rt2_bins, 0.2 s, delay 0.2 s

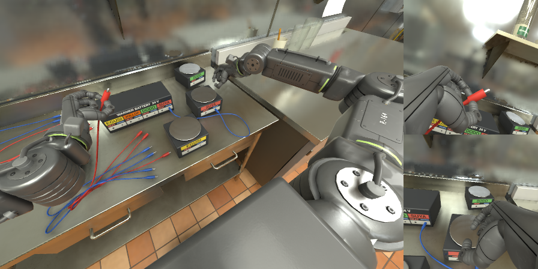R 561 -358 210, 20 51 -84, 94 -34 2, 10, tips 15 23 90, 14 55 92, 5 36 62, -8 34 55, -18 33 50. L 482 14 330, 54 -78 -33, -84 -43 -34, 2, tips 15 -29 90, 15 -49 92, 5 -38 53, -8 -36 47, -18 -35 43. Base. Head -30 51. Camera 119 -40 553, 54 -32 -78, -51 -86 0

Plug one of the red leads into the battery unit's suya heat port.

0 128 128 128 128 128 128 223 128 128 128 128 128 128 128 128 128 128 128 128 128 128 128 133 137 168 112 111 130 255 128 128 128 128 128 128 128 128 128 128 128 128 128 128 128 128 128 128 128 128
